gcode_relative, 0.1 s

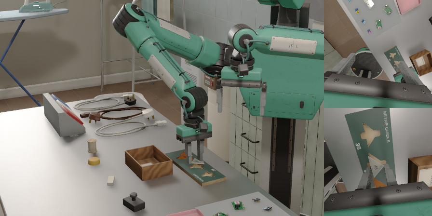R 460 -256 37, 0 1 -100, 67 -74 -1, 31. L 598 -87 271, 0 0 -100, 0 -100 0, 110. Camera 2070 116 790, -91 -27 -33, -28 96 -2

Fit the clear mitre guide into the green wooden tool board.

T1 G91 G1 X0.6 Y0.4 Z-1.9 A0.0 B0.0 C0.0 S26.9
T2 G91 G1 X0.0 Y-0.1 Z0.0
